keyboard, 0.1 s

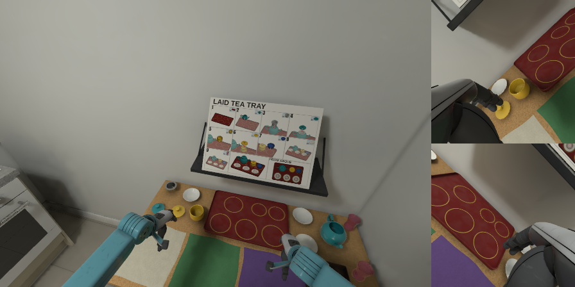R 239 697 307, 1 100 0, 24 0 97, 96, tips 15 -12 123, 21 106 124, 4 106 125. L -180 687 391, 1 100 0, -24 0 -97, 96, tips 15 12 123, 21 -106 124, 4 -106 125. Base. Head 14 35. Camera 886, 0 57 82, 100 0 0

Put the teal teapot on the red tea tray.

B 0 -2 -0.1
